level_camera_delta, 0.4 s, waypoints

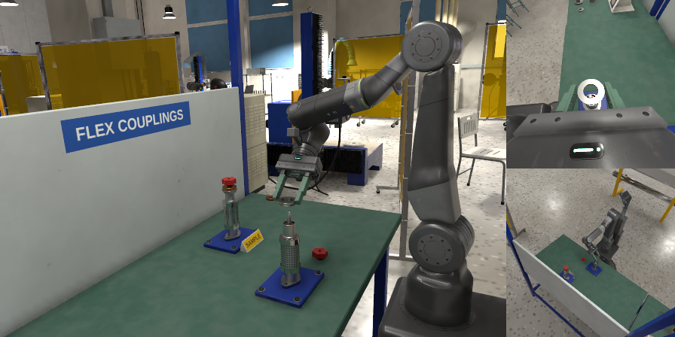R 72 326 927, -39 64 -66, -86 -1 51, 51. Base. Camera 580, -1 26 97, 100 5 0

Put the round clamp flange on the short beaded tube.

R505503500499500500490 B500500500
